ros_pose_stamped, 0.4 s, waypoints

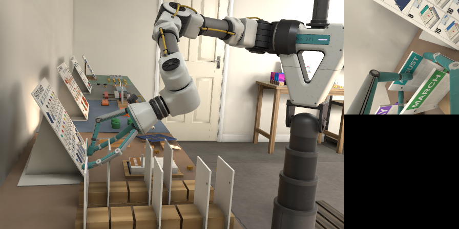R 781 -351 946, 63 -61 -49, -34 34 -87, 89, tips 0 23 184, 57 31 202, -56 30 203. Base. Camera 1400 330 1222, -82 -54 -19, -56 82 6
pose: {position: {x: 0.7807, y: -0.3506, z: 0.9458}, orientation: {x: -0.333, y: 0.795, z: -0.467, w: 0.198}}
gripper: {position: 0.0885}
thumb: {thumb_x: 0.0000, thumb_y: 0.0232, thumb_z: 0.1842}
index: {index_x: 0.0575, index_y: 0.0310, index_z: 0.2016}
middle: {middle_x: -0.0560, middle_y: 0.0299, middle_z: 0.2027}
base: {forward: 0.0000, left: 0.0000, turn_left: 0.000}

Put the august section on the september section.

pose: {position: {x: 0.7807, y: -0.3509, z: 0.9602}, orientation: {x: -0.333, y: 0.795, z: -0.467, w: 0.199}}
gripper: {position: 0.0739}
thumb: {thumb_x: 0.0000, thumb_y: 0.0230, thumb_z: 0.1843}
index: {index_x: 0.0478, index_y: 0.0279, index_z: 0.2022}
middle: {middle_x: -0.0460, middle_y: 0.0279, middle_z: 0.2026}
